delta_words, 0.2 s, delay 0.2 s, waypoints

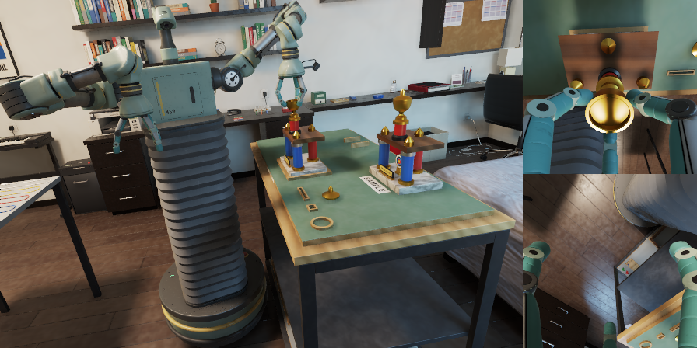R -384 230 918, 0 100 0, 94 0 33, 142, tips 0 -82 147, 71 41 147, -71 41 147. L 100 184 1147, 0 100 0, 58 0 -81, 46, tips 0 30 147, 27 -15 147, -28 -15 147. Base. Camera 463, -4 37 93, 99 10 0

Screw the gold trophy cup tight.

R right 0 tipaway 0 L left 2 cw 57 close 15t500492497i488507496m513507496 B500500500
